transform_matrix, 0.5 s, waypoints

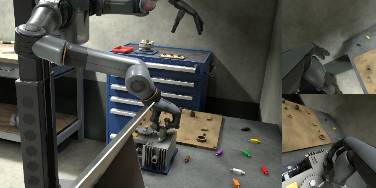R 540 -479 83, 3 4 -100, 92 39 5, 0, tips 17 36 107, 25 56 109, 6 44 72, -13 40 64. L 606 -12 362, 0 0 -100, -100 0 0, 96, tips 17 13 122, 29 -106 123, 6 -107 125, -18 -107 121. Base. Camera 523 -1417 522, -7 95 -32, 99 9 4
right matrix: -0.394 0.918 0.035 0.540 0.919 0.393 0.039 -0.479 0.022 0.047 -0.999 0.083; gripper: 0.000; thumb: 0.017 0.036 0.107; index: 0.025 0.056 0.109; middle: 0.006 0.044 0.072; ring: -0.013 0.040 0.064
left matrix: 0.000 -1.000 -0.001 0.606 -1.000 0.000 0.000 -0.012 0.000 0.001 -1.000 0.362; gripper: 0.096; thumb: 0.017 0.013 0.122; index: 0.029 -0.106 0.123; middle: 0.006 -0.107 0.125; ring: -0.018 -0.107 0.121
base: 0.000 0.000 0.000

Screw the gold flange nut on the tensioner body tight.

right matrix: 0.306 0.950 0.053 0.537 0.951 -0.303 -0.060 -0.479 -0.041 0.069 -0.997 0.081; thumb: 0.019 0.045 0.103; index: 0.024 0.047 0.104; middle: 0.006 0.044 0.066; ring: -0.013 0.040 0.059
left matrix: 0.000 -1.000 -0.001 0.606 -1.000 0.000 0.000 -0.012 0.000 0.001 -1.000 0.363
